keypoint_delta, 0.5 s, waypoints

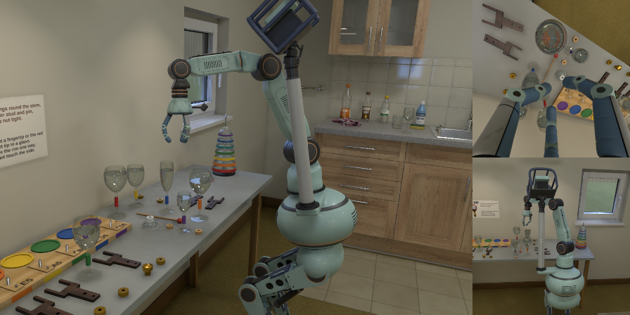R -193 302 1449, 5 99 -14, -42 -11 -90, 37, tips 0 -8 146, 25 14 147, -37 22 147. Base. Camera 611, 1 24 97, 100 -4 0

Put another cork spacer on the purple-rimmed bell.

R455589430495501505553496496i500500500m500500500 B500500500
